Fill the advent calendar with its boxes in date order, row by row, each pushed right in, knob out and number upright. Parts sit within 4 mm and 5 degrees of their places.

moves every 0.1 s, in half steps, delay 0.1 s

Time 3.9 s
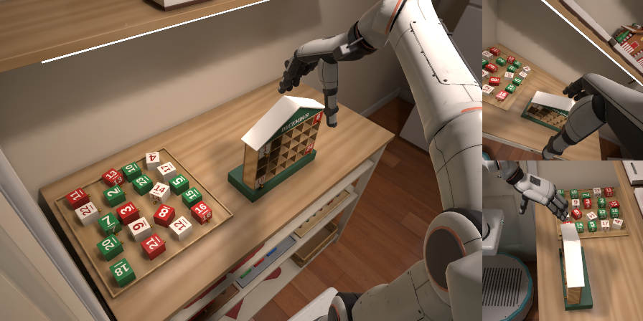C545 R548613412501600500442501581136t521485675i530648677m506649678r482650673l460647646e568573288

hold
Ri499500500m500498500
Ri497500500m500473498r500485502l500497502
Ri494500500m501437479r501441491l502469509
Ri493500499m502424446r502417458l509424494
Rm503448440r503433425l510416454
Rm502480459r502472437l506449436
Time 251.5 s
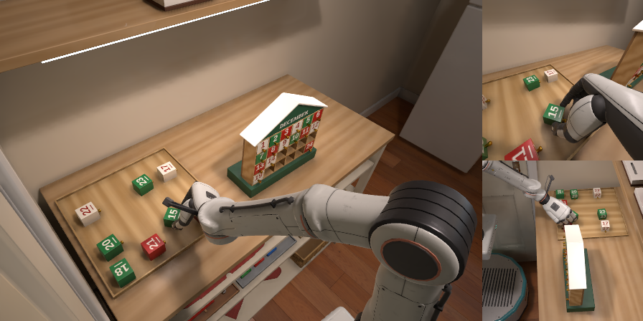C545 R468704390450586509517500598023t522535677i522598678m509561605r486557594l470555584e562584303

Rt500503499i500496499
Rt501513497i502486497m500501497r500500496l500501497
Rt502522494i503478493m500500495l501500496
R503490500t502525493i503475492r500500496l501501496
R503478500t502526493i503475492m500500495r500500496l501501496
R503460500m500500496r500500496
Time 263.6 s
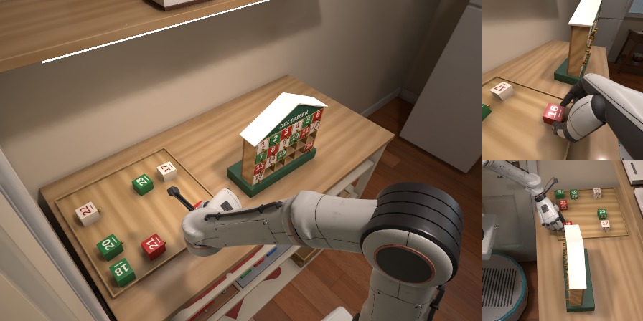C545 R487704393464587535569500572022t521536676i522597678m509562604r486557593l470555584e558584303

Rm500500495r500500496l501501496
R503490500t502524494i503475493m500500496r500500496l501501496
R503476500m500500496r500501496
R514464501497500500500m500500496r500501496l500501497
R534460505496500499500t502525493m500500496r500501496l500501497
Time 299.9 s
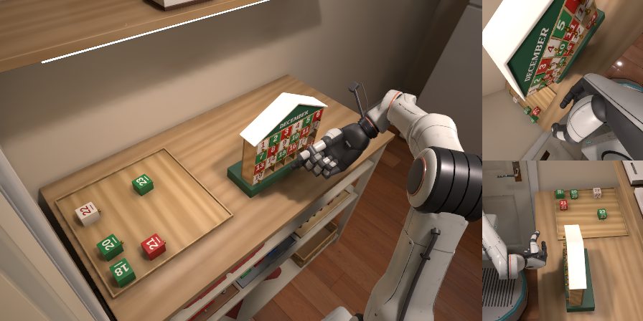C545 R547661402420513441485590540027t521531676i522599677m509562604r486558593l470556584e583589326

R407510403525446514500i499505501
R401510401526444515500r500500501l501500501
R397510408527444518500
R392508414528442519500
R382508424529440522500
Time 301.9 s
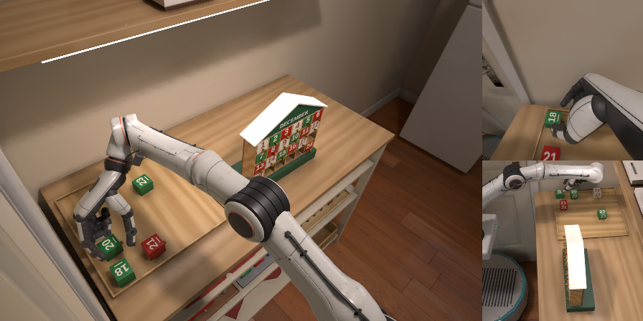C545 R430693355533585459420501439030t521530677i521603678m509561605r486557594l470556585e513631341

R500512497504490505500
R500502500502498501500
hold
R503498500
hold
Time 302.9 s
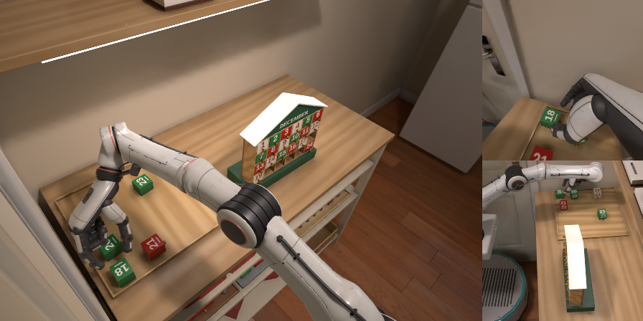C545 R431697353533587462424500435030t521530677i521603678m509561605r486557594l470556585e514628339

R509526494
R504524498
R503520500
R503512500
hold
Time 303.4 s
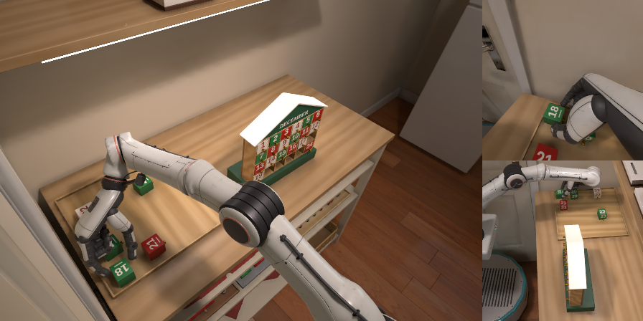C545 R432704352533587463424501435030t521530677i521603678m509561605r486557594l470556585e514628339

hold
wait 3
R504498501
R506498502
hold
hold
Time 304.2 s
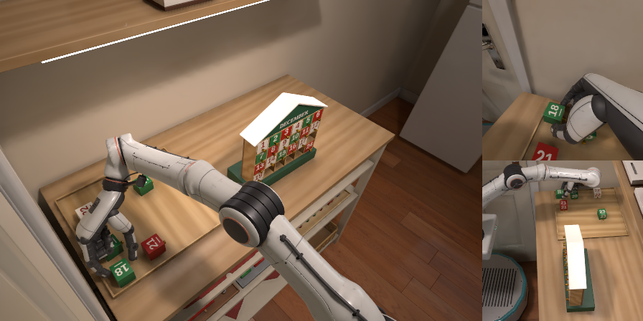C545 R433704352533587463424500435030t521530677i521603678m509561605r486557594l470556585e514627339

hold
Rt500506500i500494500
hold
Rt500506500i500494500
Rt500505500i500494500
Rt500505499i501494499m500500499r500500499
Rt501514497i502484496m500500496r500500496l500500497
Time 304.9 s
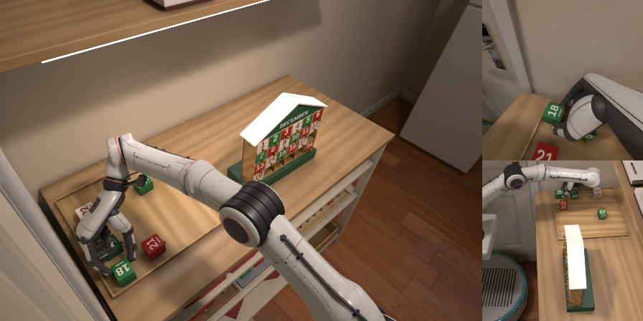C545 R433704352533587463424500435022t522536677i521598679m509561605r486557594l470556585e514628339

Rt502523493i503476492m500499495l501500496
Rt502526492i503475492m500500495r500500496
R503488500t502527492i503474492m500500495r500500496l501501496
R503470500500502500500t502527493m500500495r500500496
R514454505502516494500m500500496r500501496l500501497
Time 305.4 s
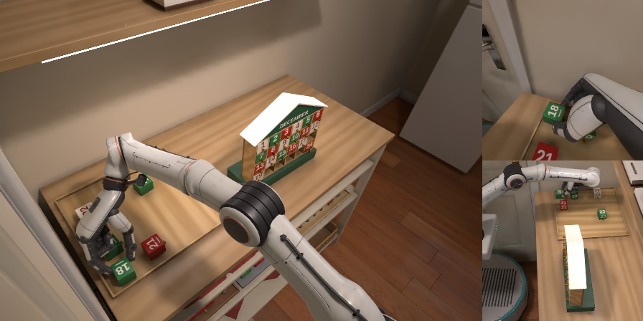C545 R433702352533587462424500435020t521537676i521596678m509561597r486557587l470557578e515627339

R535446514507534488500i504475493m500500496r499501496l500501497
R559448522510546483500m500500496r499501496l500501497
R578454529513552480500
R594460535514556478500m500501497r500501497l500501497
R605464536514558478500
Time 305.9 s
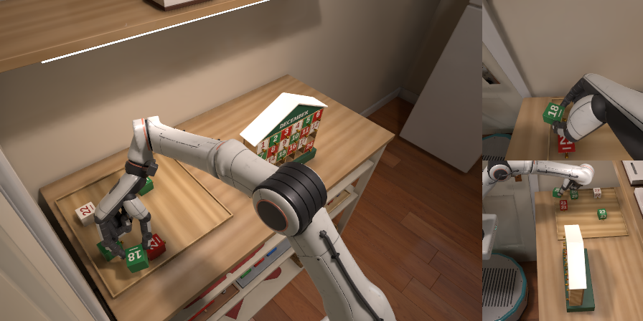C545 R449690358530585456406519473020t521537676i521596678m510562591r486558582l469558574e534603331

R611468538516558479500m500502498r500502498l500501498
R620470540519558482500
R623474539519558484500
R630476540519562484500r499502499
R636478542522564484500
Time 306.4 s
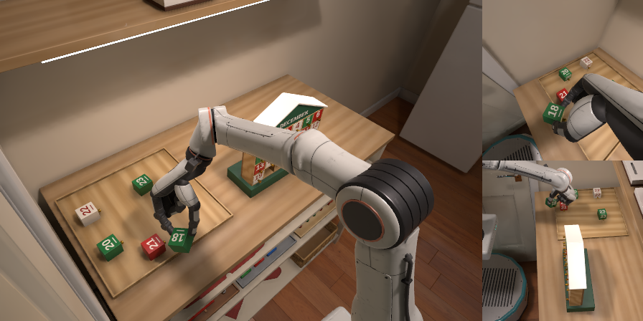C545 R480683368517587455411534532021t521537676i521596678m510564589r486560580l469559572e561585312

R636480542522564487500
R635482543522564487500
R634484548523564490500
R628488553523560490500
R626490565522560491500
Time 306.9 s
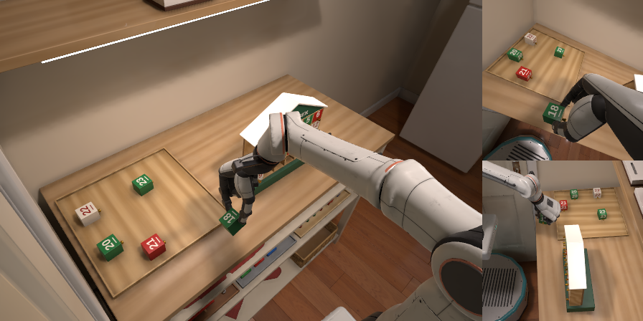C545 R515679380499594467451528582021t521537676i521596678m510564589r485561579l469559572e579582286

R618492573520560493500
R612496581521558496500
R609498589521556496500
R604500595520554497500
R598502596518552499500
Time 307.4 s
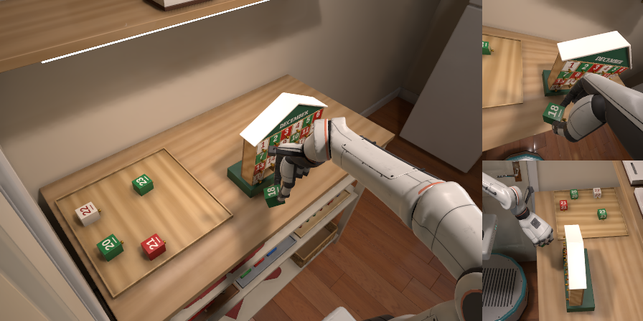C545 R544679403487598487502513599021t521537676i521596678m510564589r485561579l469559572e578582281

R597502600519552502500
R595504601519550504500
R592504601520548507500
R593504602520548510500
R591506603522548514500
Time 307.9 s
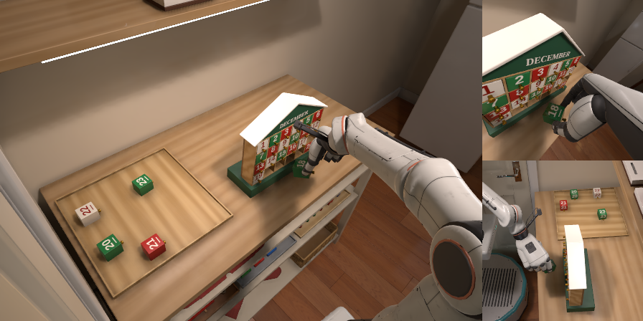C545 R569680430477597510546501589021t521537676i521596678m510564589r485561579l469559572e576582295

R582506601524546518500
R565506591523542520500
R547504578522536521500
R524502555517526518500
R506500532509516512500
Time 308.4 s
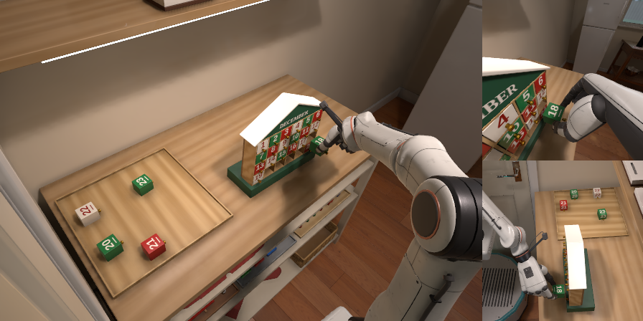C545 R584681453467587536573500568021t521537676i521596678m510564589r485561579l469559572e577584310

R499498514505508506500
hold
hold
R500498500501500498500
hold
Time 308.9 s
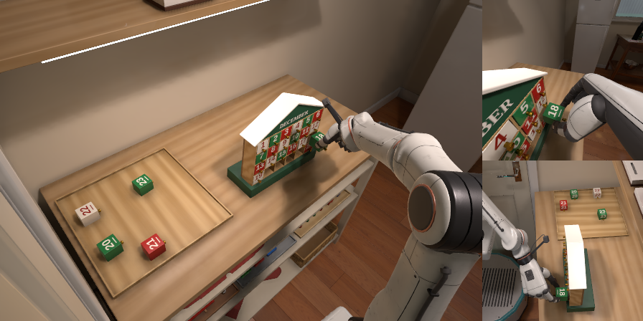C545 R583681455466586539576500565021t521537676i521596678m510564589r485561579l469559572e577584311

hold
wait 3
R498498499
hold
hold
hold
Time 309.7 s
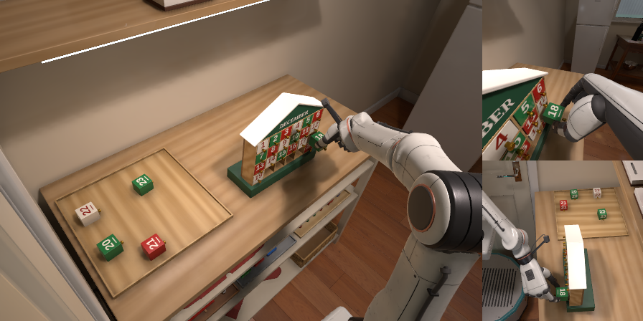C545 R583681455466586539576500565021t521537676i521596678m510564589r485561579l469559572e577584311

R499500502498496499500t501526493
R496498505497492498500
R494498508
R491498508
R490500507500502500500
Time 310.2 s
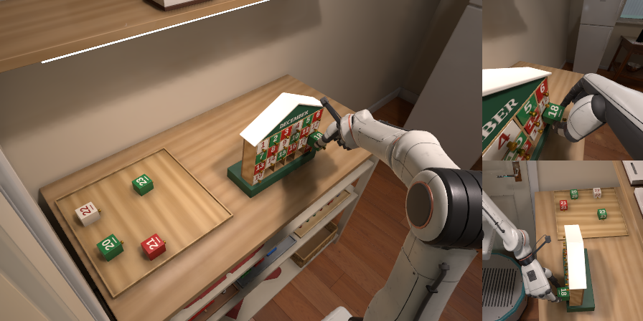C545 R582682457466587536573501568021t520537676i521596678m510564589r485561579l469559572e577584313

R491500506500504500500
R494502505
R495504504500502500500
hold
Rt506526493i505474492
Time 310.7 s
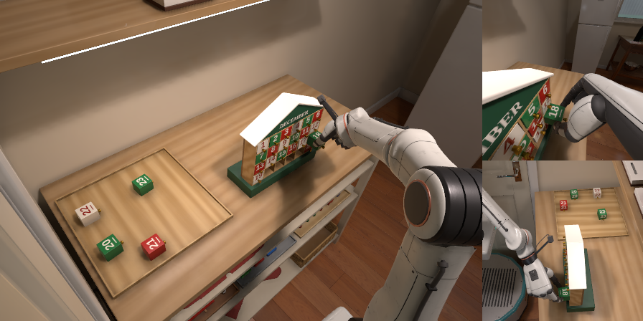C545 R581681457466587537575501566021t518538676i521596678m510564589r485561579l469559572e577584314

Rt506527493i505472492
R490504507t506528492i505471491
R484504515500502500500t506529492i504471491
R479506522
R477506520
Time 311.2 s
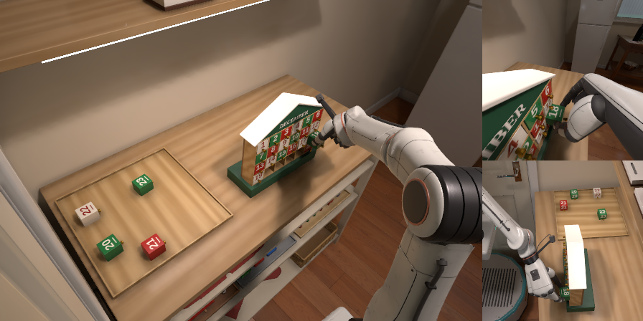C545 R579682460467587537576501565021t519538676i522596678m510564589r485561579l469559572e576585316

R484504511
hold
hold
R496502502t503515497i502485497
R500500500t501500500i500499500
R502500497t500499500i500501500
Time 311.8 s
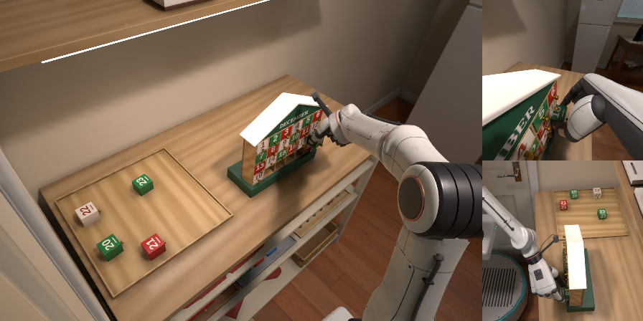C545 R579682461467587537576501565021t519537676i521597678m510564589r485561579l469559572e576585317

R505502494t500499500i500502500
R511502486496504505500t500499500i500502500
R520500477493508510500t500498500i500502500
R530496470490512513500t501491500i500508500m500499506r500497504l501498504
R534494468487516518500t501487500i500513500m500498510r501496505l500498504
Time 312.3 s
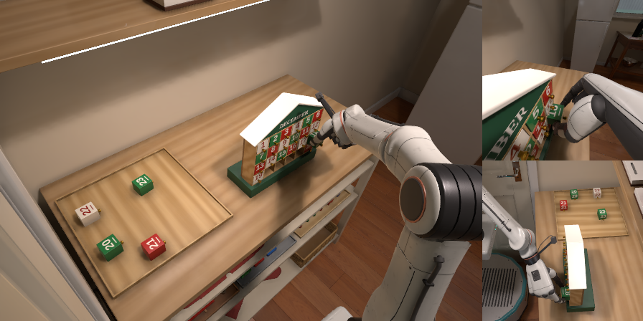C545 R581682458464586536578506562026t519534676i521601678m510563589r485561580l469559572e577585315

R526484479482522524500t501484500i500516500m499498511r500497509l501497508
R515472494477528530500t501483500i500516500m499500508r500500506l501499505
R512462501468534539500t501482500i500516500m500500506r500500504l501500504
R513456502465538544500t501485500i500513500r500500503l501500502
R512452504462542547500m500500502r500500503l500500502
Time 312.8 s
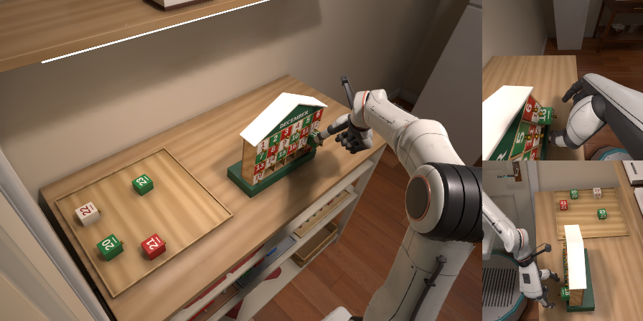C545 R587675454449580530584541535065t521508677i521627679m509561604r486558589l469556581e580586320

R512452501461544548500r500500503l500500502
R513450500462544551500r500500503l500500502
R513450500462542551500
R513454500464540548500l501499501
R510462500468538543500
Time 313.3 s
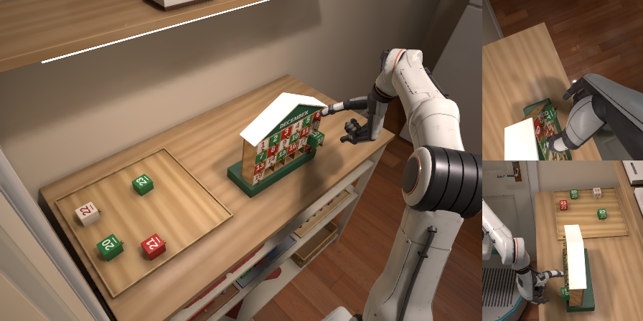C545 R589662454429563532561578483073t521501677i521631678m509562605r486557594l469556584e587594335

R503470502474530535500
R492486507482518524500
R475506516492508514500
R461518526
R459520524
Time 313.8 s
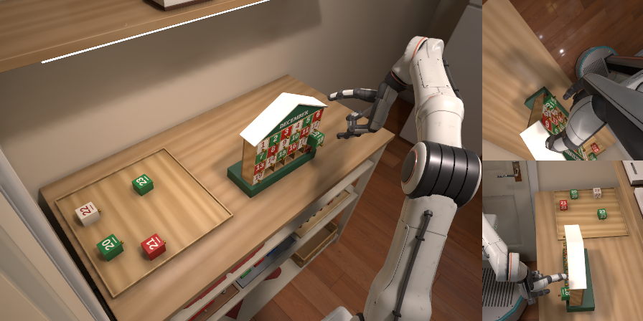C545 R586658458423551537535584459073t521501677i521631678m509562605r486557594l470555584e591600344

R471514516500500500500
R485506506
R496500502
hold
hold
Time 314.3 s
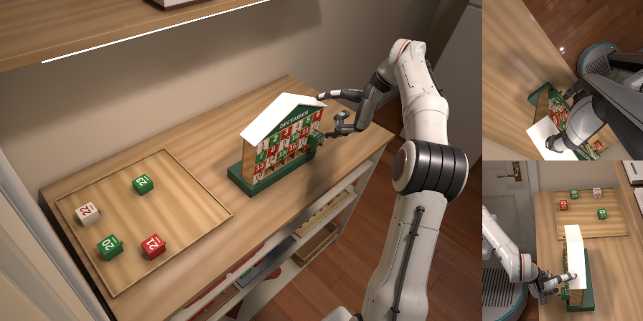C545 R581661461422551537535584459073t521501677i521631678m509562605r486557594l470555584e590602346

hold
hold
R499496494
hold
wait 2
R494512501503502500500
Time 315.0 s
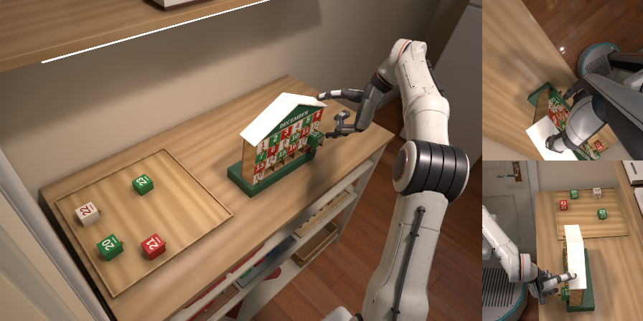C545 R581660461422551537535584459073t521501677i521631678m509562605r486557594l470555584e590601346

R492526504507502498500
R494534501506502499500
R498530496506500502500t500502500
R495524496511500506500t500506501
R490518500517498508500t500511501
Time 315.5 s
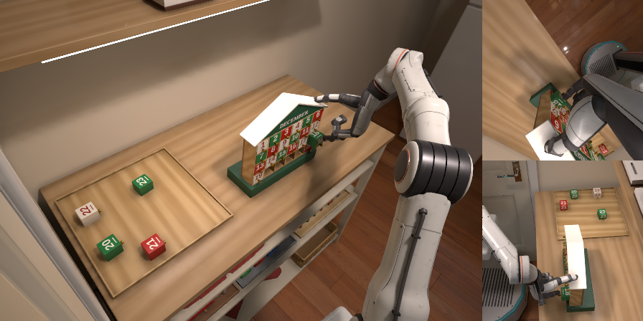C545 R580666462422547541533587464082t522493675i521631678m509562605r486557594l470555584e590598342

R488514503517498510500t499513502
R486510505516498512500t498515502i501498500
R483512510519500514500t497516501
R482512511521500516500t497516501i503492501
R482514511520498517500t496517501i503491501
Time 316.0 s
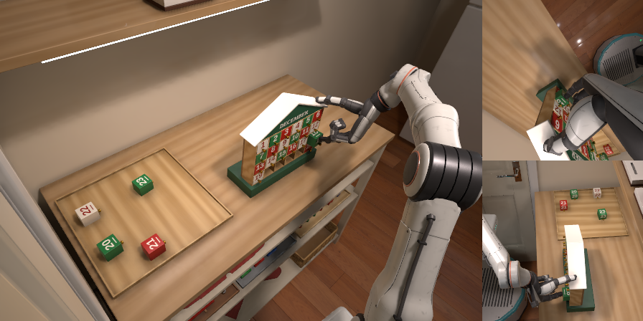C545 R579666464418531547523595478081t524496676i519637677m509562605r486557594l470555584e590596338

R483514512520498517500t496517501i504490502
R486514509518500513500t495517501i504489502
R487510508514500508500t495518501i504489502
Rt495519501i505489502
R490506503504498501500t494520501i505488502
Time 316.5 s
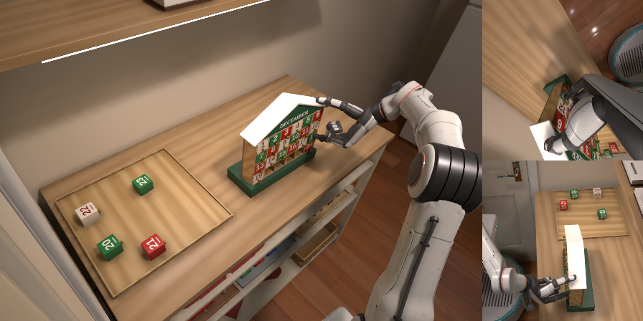C545 R577667465415518550514598489079t523497676i519635677m509562605r486557594l470555584e592596338

R493502500495500496500t494521501
R501492496487500490500i505488502
R512470491486500492500t495522501i503491502
R522456487489500494500i500498501
R518464489i499499500
